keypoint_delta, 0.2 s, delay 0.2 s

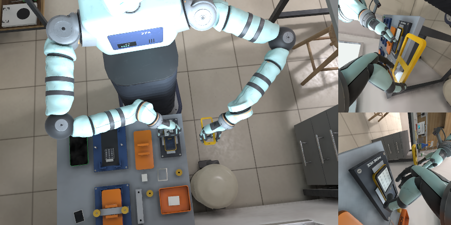R 4 1148 203, 4 86 -51, 99 1 11, 23, tips 13 15 91, 13 64 91, 5 36 62. L 168 1105 181, 5 87 -49, 99 0 11, 28, tips 13 -12 104, 13 -68 105, 5 -38 52. Camera 1179, 0 97 26, 100 0 0

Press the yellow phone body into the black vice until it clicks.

R501501493516502505485501502t501507498i502492498m500500500 L500500500486500498514500502t501478495i502522496m500500499
